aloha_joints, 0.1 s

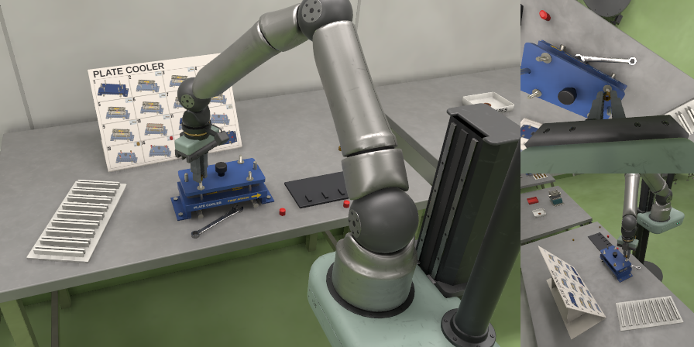R joints 93 41 39 103 -34 48 -162, 262 -468 128, 0 0 -100, 83 56 0, 12. Torso joints 573. Camera 461 558 856, -27 -77 -57, -95 32 2
[1.626, 0.722, 0.675, 1.796, -0.594, 0.838, -2.824, 0.11, 0.573]

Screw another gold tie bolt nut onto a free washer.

[1.621, 0.731, 0.668, 1.797, -0.601, 0.827, -2.819, 0.00, 0.573]
